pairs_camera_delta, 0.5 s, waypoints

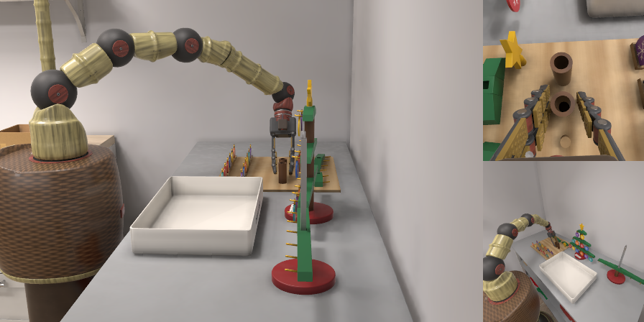R 144 24 1896, -2 97 -26, -99 1 11, 40. Base. Camera 1410, -3 -96 -26

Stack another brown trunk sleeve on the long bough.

position x=+0 y=+0 z=+0 rotation rx=-0.1 ry=+0.0 rz=+0.1 grip=-19 | base forward=+0 left=+0 turn_left=+0.0
